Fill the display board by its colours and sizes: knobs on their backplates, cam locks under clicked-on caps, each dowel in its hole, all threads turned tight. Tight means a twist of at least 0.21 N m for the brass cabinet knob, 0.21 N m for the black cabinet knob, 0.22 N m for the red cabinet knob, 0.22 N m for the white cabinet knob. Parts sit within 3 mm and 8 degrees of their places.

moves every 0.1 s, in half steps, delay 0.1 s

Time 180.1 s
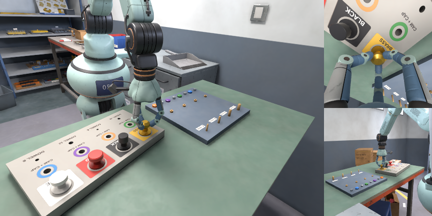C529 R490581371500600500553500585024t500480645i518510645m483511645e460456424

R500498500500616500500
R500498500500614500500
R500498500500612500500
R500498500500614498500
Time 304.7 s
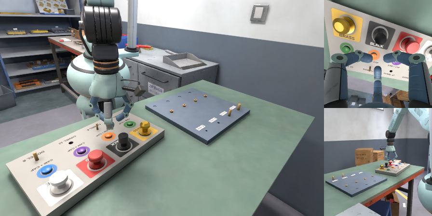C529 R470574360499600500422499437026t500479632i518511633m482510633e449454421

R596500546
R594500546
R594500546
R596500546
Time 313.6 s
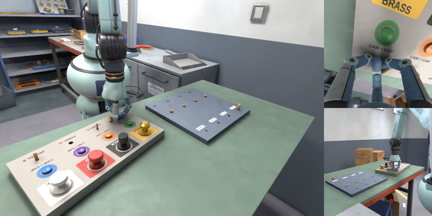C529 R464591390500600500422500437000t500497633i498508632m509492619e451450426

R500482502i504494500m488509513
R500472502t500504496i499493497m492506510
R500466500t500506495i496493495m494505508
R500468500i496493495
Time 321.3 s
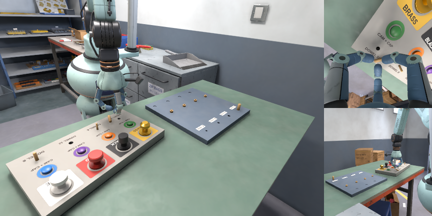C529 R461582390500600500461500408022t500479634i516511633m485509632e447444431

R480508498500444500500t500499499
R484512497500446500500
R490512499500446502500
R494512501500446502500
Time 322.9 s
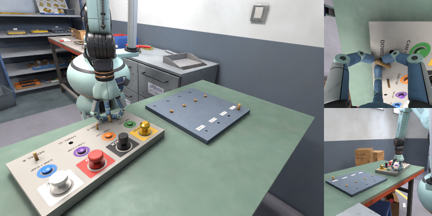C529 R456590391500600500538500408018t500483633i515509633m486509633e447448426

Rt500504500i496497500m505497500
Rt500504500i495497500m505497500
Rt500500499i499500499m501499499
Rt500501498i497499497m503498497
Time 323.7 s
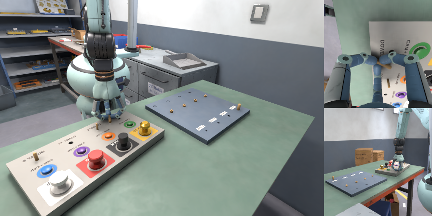C529 R456590391500600500538500408006t500489631i511506632m490504632e447448426

R500476500i493497496m507499496
R500470500
R500462500m507500496
R500458500
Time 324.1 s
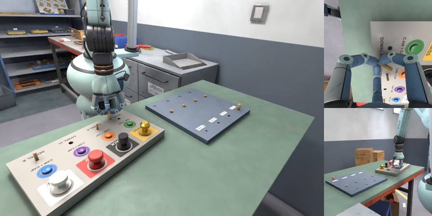C529 R456585391500600500538500408004t500491630i511504631m491503631e446444430

R500458500i493499496
R500466500
R500476500i492499496
R500486500
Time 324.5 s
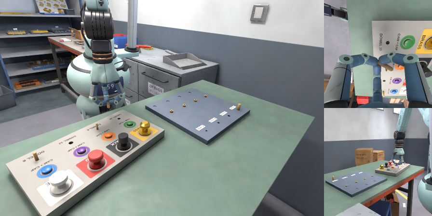C529 R456576391500600500538500408004t500491630i511504631m491503631e444439436

Rm508500496
hold
Rm508501496
R504500500502500500500
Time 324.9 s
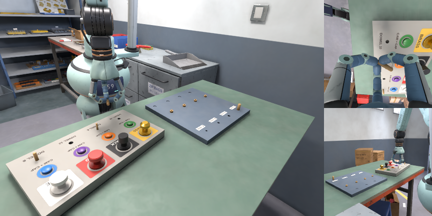C529 R456574391500600500538500408004t500491630i511505632m491503632e443438437

R524500502508506495500
R543500506511512489500
R551500510513514489500i492498495
R553498507515514489500
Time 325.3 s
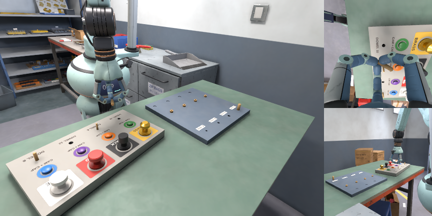C529 R461574392504600505534503406004t500491630i511505632m491503632e444439436

R553498507515514489500
R553498507515516489500i492499495
R551500508515516489500t500500501
R553500507515514489500
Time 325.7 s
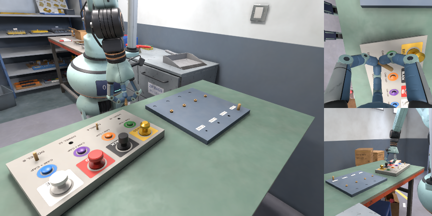C529 R473574394512598515524511404004t500491630i511505632m491503632e447442433

R553500507517514488500
R551498508517514488500t500501499i493498496m507498496
R551498508517514490500t500501498
R553498507517514490500
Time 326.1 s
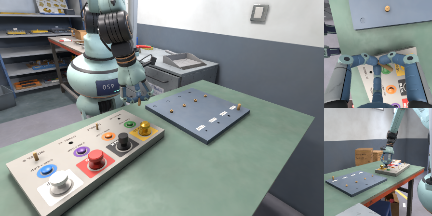C529 R484573396522594525514522404004t500491631i511505632m491503632e450446430

R553500507517514490500
R551500508517514492500t500501500
R551500510517512492500
R553500509517512490500
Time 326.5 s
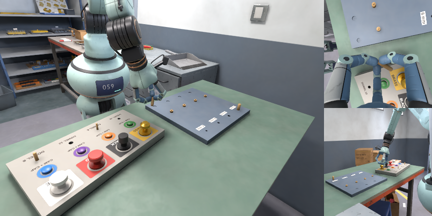C529 R496573398531589534506534406004t500491630i511505632m491503632e454450427

R551500508519514492500
R551500508519512492500
R553500507519512492500
R553500507520512494500m507499495
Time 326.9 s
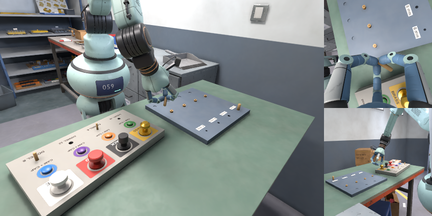C529 R508573400539581543499547412004t500491630i511505632m491503632e458455424

R551500508520512494500
R553500509520512494500
R553500509520512494500
R551500508520510494500
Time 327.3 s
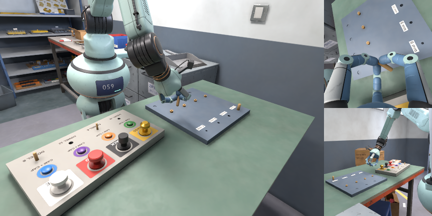C529 R520572402546573551494560420004t500491630i511505632m491503632e463462421

R551500508520510494500
R553500509522510494500
R553500509522510494500
R553500507522510496500
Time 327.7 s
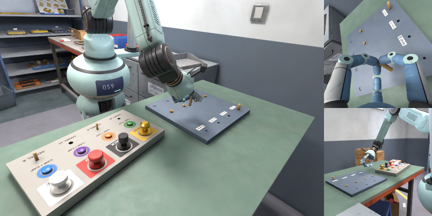C529 R532572404552563558490572431004t500491630i511505632m491503632e467469418

R553500507522510496500
R553500507522508496500
R553500509522508496500i493498495m508500495
R553500509522508496500
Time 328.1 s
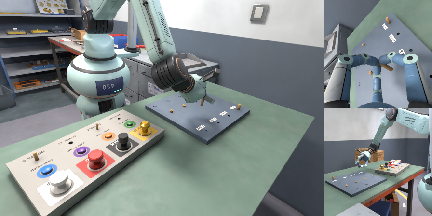C529 R544572406558551564488582445004t500491630i511505632m491503632e472477416

R551500510522508496500
R553500509524508496500
R553500509524506496500
R553502509524506496500
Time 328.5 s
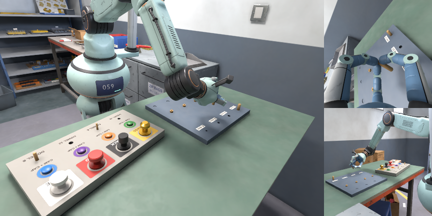C529 R556571408562539568487591460004t500491630i511504631m491503632e478487416

R553500509522506498500
R553500507522506498500t500500501
R553500507524504498500
R549506508522504498500
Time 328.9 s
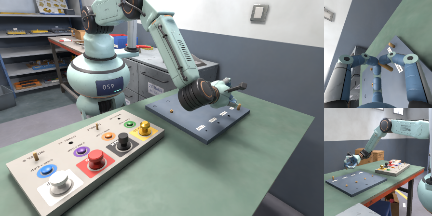C529 R568571410565526571487596477004t500491631i511504631m491503632e483498416

R531528505514504497500t500500499
R510546503
R500546500t500501499
R500534500
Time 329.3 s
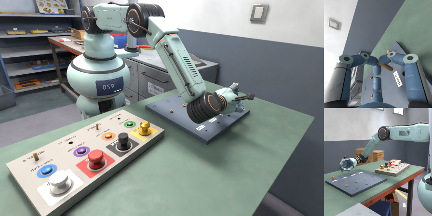C529 R575576412567517572488599488005t500490631i511504631m491503631e486512417

R500518500
Ri492499496
hold
hold
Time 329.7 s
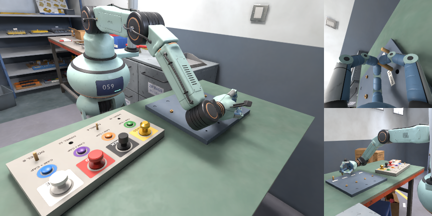C529 R574581412567517572489599488004t500491631i511504631m491503631e486516417

R500510496
R499518494
R498516496
R500510498
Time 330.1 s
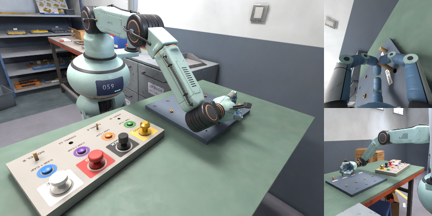C529 R574583411567517572489599488004t500491631i511504631m491503631e486519416

R500508500
R500508500
R500510500
R500510500
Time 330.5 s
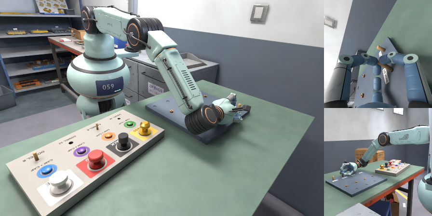C529 R574585411567517572489599488004t500491631i511504631m491503631e486521416

R500508500
hold
hold
hold
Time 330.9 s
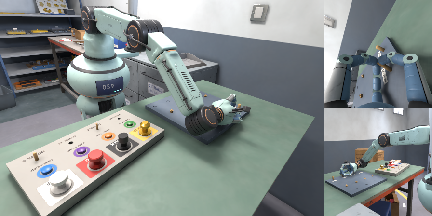C529 R574585411567517572489599487005t500490631i511504631m491502631e486522417

Rt500501500i496500498m504501498
Rt500501500i499500500m501500500
Rt500498500i502501500m498501500
Rt500496500i504503500m496503500
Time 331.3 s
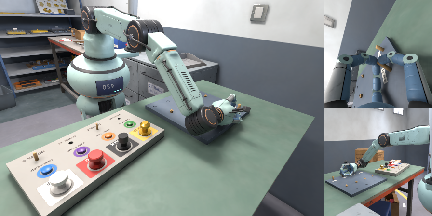C529 R574586411567517572489599487006t500489632i511503632m490502632e486522417

Rt500489501i509507500m490508500
Rt500486501i510508501m488509501
Rt500490500m491508501
hold
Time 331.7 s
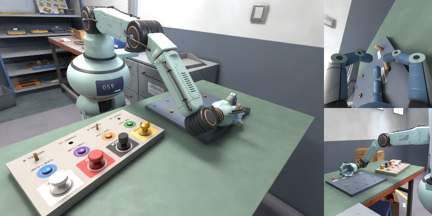C529 R574586411567517572489599488029t500477633i520510632m480509632e485522416

Rt500499500m498504501
hold
Ri500501500m499504500
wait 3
Rm499503501
hold
hold
R498500500
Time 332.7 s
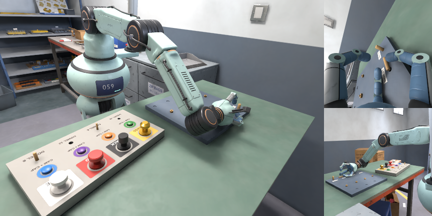C529 R574586411567517572488598488036t500474633i522513633m477513633e486522416

hold
R498500498
R498500496
R496498496
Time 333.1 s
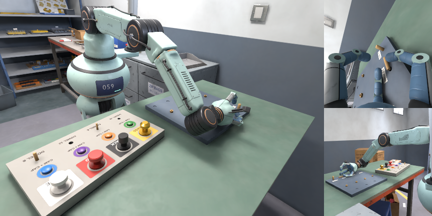C529 R574585411567517572488599488036t500474633i522513633m477514633e485522416

R493498493
R491498489
R487496485m500499500
R482494481m501498500
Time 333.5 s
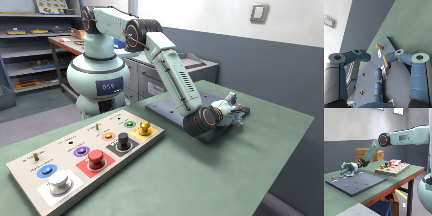C529 R572585409567517572488599487037t500474633i522513633m477515633e485522416

R480488478
R478480478
R480464480
R487444485
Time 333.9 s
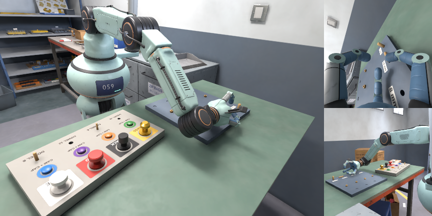C529 R568582404567517572489599488036t500474633i522513633m478513633e482520413

R493450493
R498474498
hold
hold
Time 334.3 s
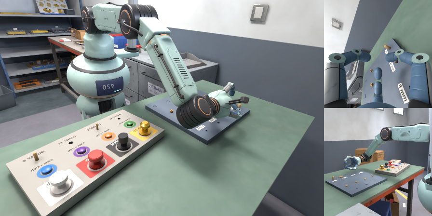C529 R567573402567517572489599487035t500474633i522513633m478513633e481511412

hold
R502498502t500502499i497498499m504497498
R505496506t500510495i487492492m514492491
R507496509496500504500t500504498i495497497m505497497
R511496511493500507500t500511495i486492492m513492492
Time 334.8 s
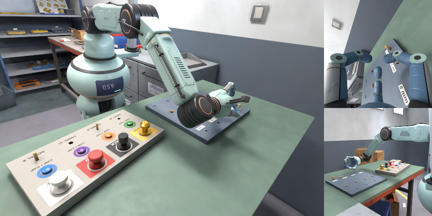C529 R567573403567517572488598487020t500480630i515509629m486509628e481511413

R515494515487500511500t500499501i500500502m499500502
R518496517481500518500t500496503i506504505m493504505
R520494520476500522500i509505506
R524494524474500524500
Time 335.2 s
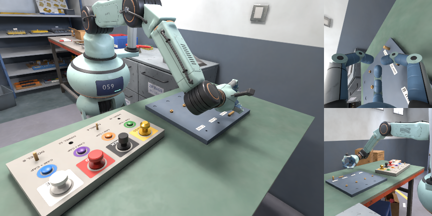C529 R571572406564532569478595476021t500480631i515509631m485509630e483503415

R524494526472500527500t500499501
R527496528470500527500
R529496528472500527500
R529500528472500527500
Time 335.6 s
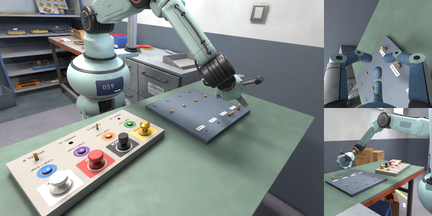C529 R576572412556558560461582458028t500478633i519511632m481511632e487489423

R527504528472500525500
R527508528472500527500
R524514524472500527500
R524520522472500525500
